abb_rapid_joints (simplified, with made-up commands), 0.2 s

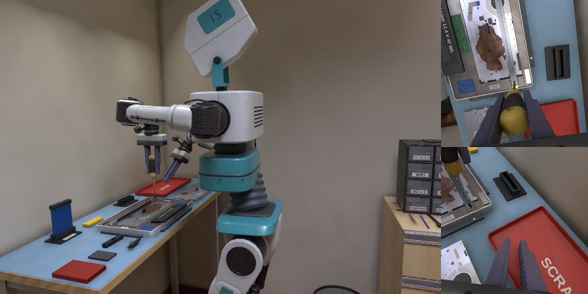R joints 2 44 3 114 -111 79 -32, 460 -275 72, 40 47 -78, 76 -65 0, 16. L joints 95 -10 -94 68 -84 87 164, 436 -121 152, 0 0 -100, 100 -6 0, 33. Torso joints 374. Base. Camera -278 1112 449, 30 -94 -14, -95 -30 -2
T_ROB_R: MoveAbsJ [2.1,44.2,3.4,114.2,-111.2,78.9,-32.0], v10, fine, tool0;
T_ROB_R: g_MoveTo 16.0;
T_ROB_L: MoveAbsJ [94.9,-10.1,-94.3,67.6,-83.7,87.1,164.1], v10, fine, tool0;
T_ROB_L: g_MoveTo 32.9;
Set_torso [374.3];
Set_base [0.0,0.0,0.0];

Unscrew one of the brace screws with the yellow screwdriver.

T_ROB_R: MoveAbsJ [2.1,44.2,3.4,114.3,-111.2,78.9,-32.0], v10, fine, tool0;
T_ROB_L: MoveAbsJ [95.4,-10.0,-93.8,67.8,-83.4,87.6,162.2], v30, fine, tool0;
T_ROB_L: g_MoveTo 22.9;
Set_base [-0.1,0.1,0.0];
